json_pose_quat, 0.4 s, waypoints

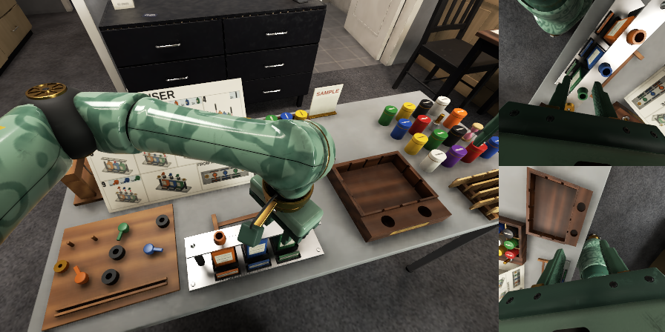R 416 -424 310, 1 1 -100, -71 -71 -1, 59. L 336 -54 180, 0 0 -100, 78 63 0, 37. Base. Head 0 51. Camera 153 -1 591, 63 0 -78, 0 -100 0
{"right": {"position": [0.416, -0.424, 0.310], "rotation": [0.005, -0.923, 0.384, -0.003], "gripper": 0.059}, "left": {"position": [0.336, -0.054, 0.180], "rotation": [0.001, 0.430, 0.903, 0.000], "gripper": 0.037}, "base": [0.000, 0.000, 0.000], "head": [-0.002, 0.889]}

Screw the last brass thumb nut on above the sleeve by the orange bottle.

{"right": {"rotation": [0.004, -0.924, 0.383, -0.001]}, "left": {"position": [0.330, 0.054, 0.180], "rotation": [0.003, 0.058, 0.998, 0.004]}}
